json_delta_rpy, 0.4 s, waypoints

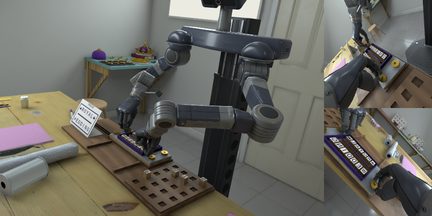R 397 -160 50, 6 1 -100, 97 23 7, 8, tips 7 35 123, 25 64 126, 6 52 122, -10 43 56, -22 42 51. L 466 82 55, -2 -6 -100, 34 94 -6, 1, tips 7 -44 119, 23 -60 124, 6 -60 124, -10 -41 60, -21 -40 54. Base. Camera 1062 742 530, -66 -69 -32, -74 66 10

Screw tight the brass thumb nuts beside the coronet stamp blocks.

{"right": {"position": {"x": -0.7, "y": 1.2, "z": 0.6}, "rotation": {"roll": -0.1, "pitch": 0.1, "yaw": 0.2}, "grip": 0.28, "thumb": {"thumb_x": 6.1, "thumb_y": -10.6, "thumb_z": 1.0}, "index": {"index_x": -0.6, "index_y": 5.5, "index_z": -0.5}, "middle": {"middle_x": 0.0, "middle_y": 17.2, "middle_z": 2.5}, "ring": {"ring_x": 0.0, "ring_y": -2.0, "ring_z": 4.5}, "little": {"little_x": 0.5, "little_y": -1.5, "little_z": 3.0}}, "left": {"position": {"x": -0.6, "y": 3.0, "z": 8.0}, "rotation": {"roll": 0.3, "pitch": 0.2, "yaw": 0.2}, "grip": 0.35, "thumb": {"thumb_x": 9.8, "thumb_y": 23.8, "thumb_z": 5.9}, "index": {"index_x": 0.4, "index_y": -8.6, "index_z": 1.6}, "middle": {"middle_x": -0.1, "middle_y": -8.2, "middle_z": 1.8}, "ring": {"ring_x": 0.0, "ring_y": 0.0, "ring_z": 3.8}, "little": {"little_x": -0.1, "little_y": 0.4, "little_z": 4.9}}, "base": {"forward": 0.0, "left": 0.1, "turn_left": 0.0}}
